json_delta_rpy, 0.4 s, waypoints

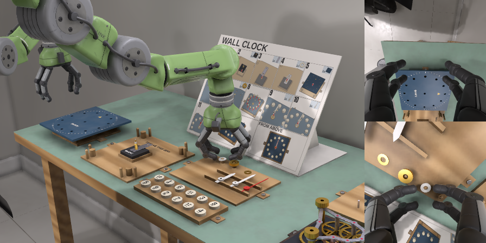R 585 -146 5, 4 3 -100, -59 81 0, 28, tips 18 -22 131, 18 22 131, -18 22 131, -18 -22 131. L 446 442 95, 0 0 -100, 100 0 0, 80, tips 18 48 147, 18 -48 147, -18 -48 147, -18 47 147. Base. Camera -297 -1075 588, 59 73 -35, 76 -64 -6

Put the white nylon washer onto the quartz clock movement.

{"right": {"position": {"x": 0.4, "y": 0.0, "z": 0.3}, "rotation": {"roll": 0.0, "pitch": -0.1, "yaw": 0.0}, "grip": 0.10, "thumb": {"thumb_x": 0.0, "thumb_y": 7.0, "thumb_z": 0.0}, "index": {"index_x": 0.0, "index_y": -7.7, "index_z": 0.0}, "middle": {"middle_x": 0.0, "middle_y": -5.7, "middle_z": 0.0}, "ring": {"ring_x": 0.0, "ring_y": 11.0, "ring_z": 0.0}}, "left": {"position": {"x": -0.2, "y": 0.0, "z": 0.1}, "rotation": {"roll": 0.4, "pitch": -0.1, "yaw": -0.3}, "grip": 0.64, "thumb": {"thumb_x": 0.0, "thumb_y": 0.1, "thumb_z": 0.0}, "index": {"index_x": 0.0, "index_y": -0.4, "index_z": 0.0}, "middle": {"middle_x": 0.0, "middle_y": -0.4, "middle_z": 0.0}, "ring": {"ring_x": 0.0, "ring_y": 0.4, "ring_z": 0.0}}, "base": {"forward": 0.6, "left": -0.7, "turn_left": 0.0}}
